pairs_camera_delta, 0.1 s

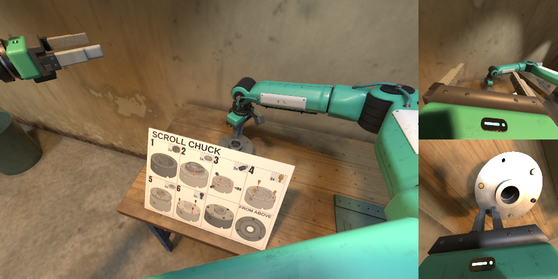R 117 -26 814, -1 66 75, -71 53 -47, 17. L -247 -193 399, 80 -41 44, 60 51 -61, 110. Base. Camera 690, 0 -64 -76

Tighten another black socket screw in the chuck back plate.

R: position x=+0 y=+0 z=+0 rotation rx=-0.1 ry=+2.6 rz=+3.0 grip=-17 | L: position x=+0 y=+0 z=+0 rotation rx=+0.1 ry=+0.0 rz=+0.0 | base forward=+0 left=+0 turn_left=+0.0
